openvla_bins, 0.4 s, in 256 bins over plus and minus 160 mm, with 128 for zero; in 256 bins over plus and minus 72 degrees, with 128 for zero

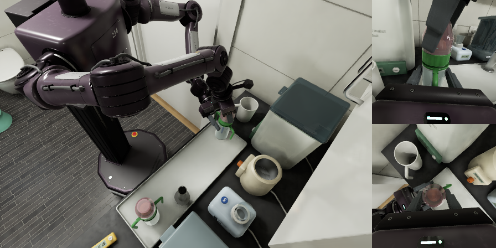R 166 -40 769, 30 49 82, 17 82 -55, 56. L 164 2 834, 49 81 -32, -86 40 -30, 57. Base. Camera 775, 2 -56 -83

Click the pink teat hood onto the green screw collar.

127 129 129 129 128 128 176 128 128 128 128 128 128 181 128 128 128
